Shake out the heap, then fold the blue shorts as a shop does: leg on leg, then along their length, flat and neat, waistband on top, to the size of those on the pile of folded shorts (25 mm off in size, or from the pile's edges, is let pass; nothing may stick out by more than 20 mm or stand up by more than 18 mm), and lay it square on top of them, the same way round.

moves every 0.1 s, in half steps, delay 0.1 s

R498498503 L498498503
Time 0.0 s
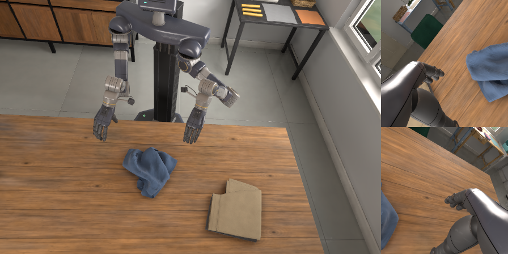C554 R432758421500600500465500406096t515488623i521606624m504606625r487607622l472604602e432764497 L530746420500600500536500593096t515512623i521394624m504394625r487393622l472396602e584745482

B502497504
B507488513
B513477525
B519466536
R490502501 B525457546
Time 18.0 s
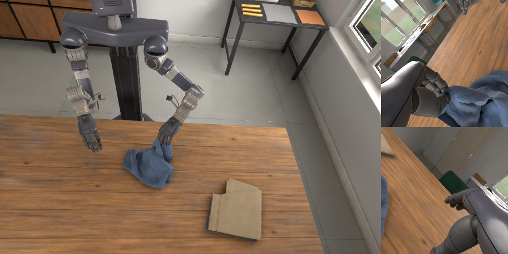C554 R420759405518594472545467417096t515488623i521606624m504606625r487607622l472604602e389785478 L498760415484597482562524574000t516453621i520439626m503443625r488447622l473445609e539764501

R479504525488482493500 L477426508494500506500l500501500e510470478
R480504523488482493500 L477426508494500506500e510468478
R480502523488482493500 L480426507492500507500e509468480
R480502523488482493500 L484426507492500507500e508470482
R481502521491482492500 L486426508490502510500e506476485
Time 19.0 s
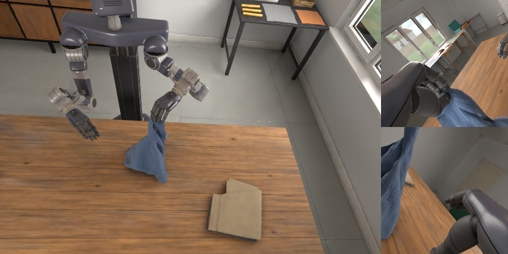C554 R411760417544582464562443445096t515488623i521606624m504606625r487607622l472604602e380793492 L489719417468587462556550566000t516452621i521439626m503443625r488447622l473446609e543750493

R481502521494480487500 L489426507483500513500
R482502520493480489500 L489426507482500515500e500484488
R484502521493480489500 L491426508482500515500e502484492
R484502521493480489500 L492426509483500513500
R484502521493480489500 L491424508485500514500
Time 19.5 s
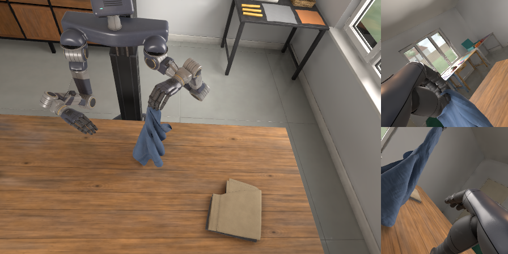C554 R407761422559574468564433462096t515488623i521606624m504606625r487607622l472604602e378795495 L486699418457575449548567557000t516452621i521439626m503443625r488447622l473446609e543746490

R484502521493480489500 L491426508484500516500
R485504519493482489500 L492432507483500513500
R488502516494484490500 L494440506484500512500
R492502514495488493500 L494452506490500510500e500486493
R494500510497492494500 L497466505493500508500
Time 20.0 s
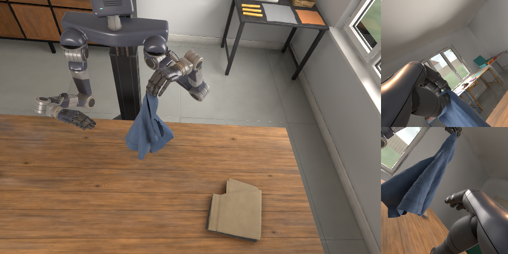C554 R404761427571566475562425477096t515488623i521606624m504606625r487607622l472604602e376795495 L484680419449561440539579546000t516452621i521439626m503443625r488447622l473446609e542741485

R496500507 L500480504
R496500502500498500500
hold
hold
hold
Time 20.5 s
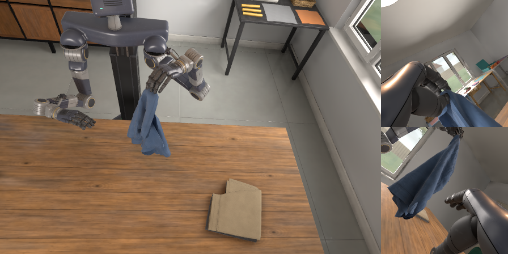C554 R403761427573564476561423480096t515488623i521606624m504606625r487607622l472604602e376795495 L484677419447558438538581545000t516452621i521439626m503443625r488447622l473446609e542739484

hold
R500498504 L497498505
R499498506
hold
L498498503
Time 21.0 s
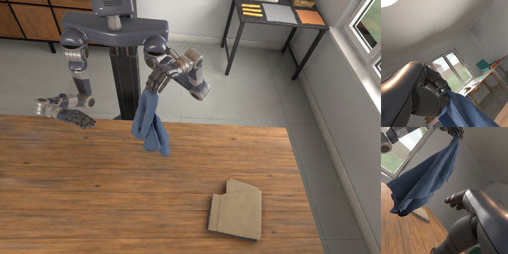C554 R404761428573564476561423480096t515488623i521606624m504606625r487607622l472604602e376795495 L484677420447558438538581545000t516452621i521439626m503443625r488447622l473446609e542739485

hold
hold
hold
hold
hold
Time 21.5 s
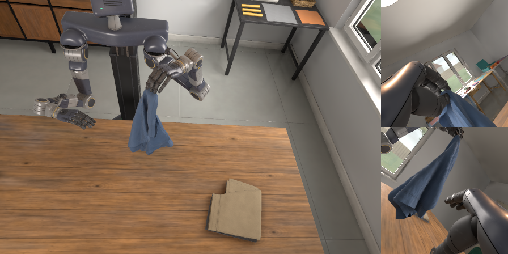C554 R404761428573564476561423480096t515488623i521606624m504606625r487607622l472604602e376795495 L484677420447558438538581545000t516452621i521439626m503443625r488447622l473446609e542739485

hold
hold
hold
hold
hold
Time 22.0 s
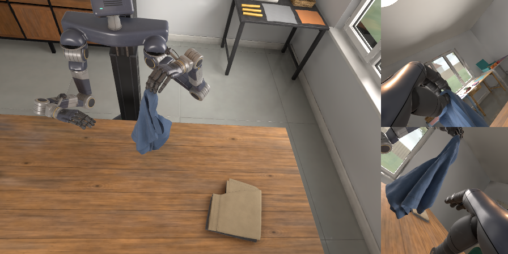C554 R404761428573564476561423480096t515488623i521606624m504606625r487607622l472604602e376795495 L484677420447558438538581545000t516452621i521439626m503443625r488447622l473446609e542739485

hold
hold
hold
hold
hold
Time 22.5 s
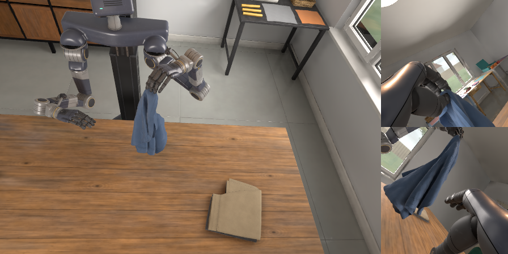C554 R404761428573564476561423480096t515488623i521606624m504606625r487607622l472604602e376795495 L484677420447558438538581545000t516452621i521439626m503443625r488447622l473446609e542739485

hold
hold
hold
hold
hold
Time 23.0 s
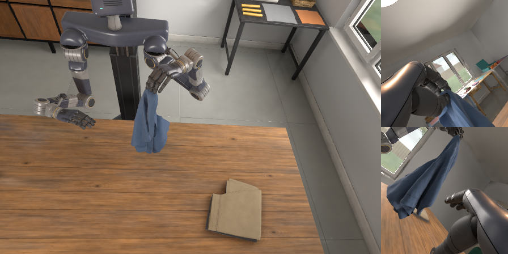C554 R404761428573564476561423480096t515488623i521606624m504606625r487607622l472604602e376795495 L484677420447558438538581545000t516452621i521439626m503443625r488447622l473446609e542739485

hold
hold
hold
hold
hold
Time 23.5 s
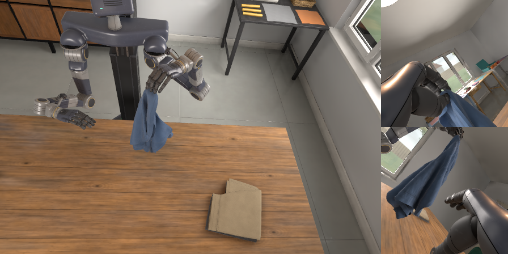C554 R404761428573564476561423480096t515488623i521606624m504606625r487607622l472604602e376795495 L484677420447558438538581545000t516452621i521439626m503443625r488447622l473446609e542739485

hold
hold
hold
hold
hold
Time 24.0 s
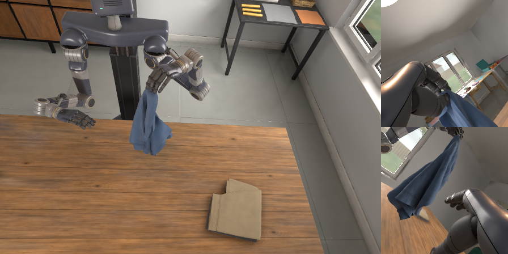C554 R404761428573564476561423480096t515488623i521606624m504606625r487607622l472604602e376795495 L484677420447558438538581545000t516452621i521439626m503443625r488447622l473446609e542739485

hold
hold
hold
hold
hold
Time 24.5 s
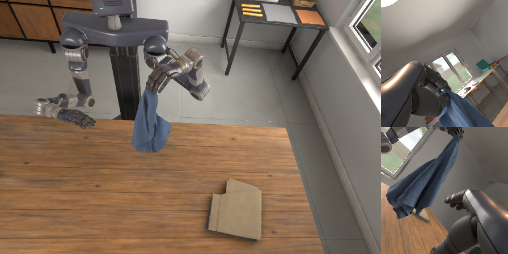C554 R404761428573564476561423480096t515488623i521606624m504606625r487607622l472604602e376795495 L484677420447558438538581545000t516452621i521439626m503443625r488447622l473446609e542739485

hold
hold
hold
hold
hold
